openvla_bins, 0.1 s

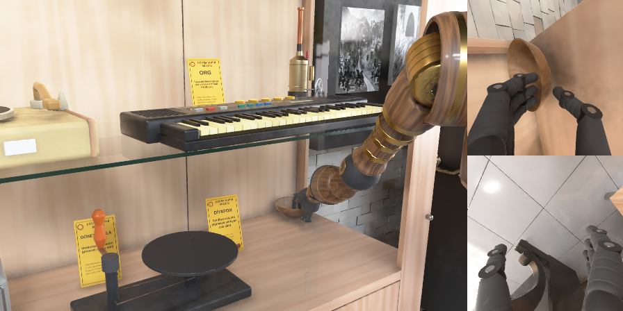R 944 412 1347, 0 97 23, -98 -5 19, 126, tips 0 -75 145, 23 74 147, 0 74 147, -23 74 147. L 256 209 1629, -15 47 87, 13 88 -46, 24, tips 0 22 145, 23 -20 146, 0 -20 147, -23 -20 147. Camera 1182, 0 -97 -23

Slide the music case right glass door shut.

128 128 128 128 128 128 255 128 128 128 128 128 128 128 128 128 128 128 128 129 122 121 128 129 129 49 128 128 128 128 128 128 128 128 128 128 128 128
